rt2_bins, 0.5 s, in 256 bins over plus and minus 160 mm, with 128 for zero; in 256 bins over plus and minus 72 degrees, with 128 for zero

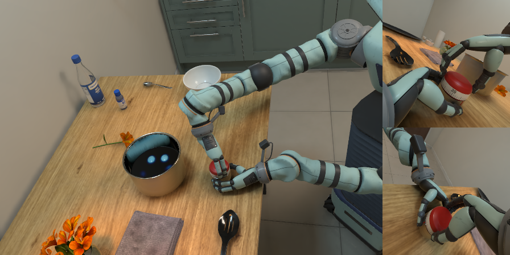R 728 -189 55, 0 -1 -100, 27 96 -1, 56, tips 12 6 105, 18 74 105, 3 73 105. L 728 -185 18, 33 -90 -29, -94 -34 0, 56, tips 13 -3 105, 18 -71 105, 3 -72 105. Camera 1008 395 874, -26 -67 -70, -83 53 -19

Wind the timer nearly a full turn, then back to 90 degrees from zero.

0 126 129 128 128 128 35 126 128 128 128 128 128 128 128 128 128 128 128 128 128 128 128 125 128 128 128 128 128 128 128 128 128
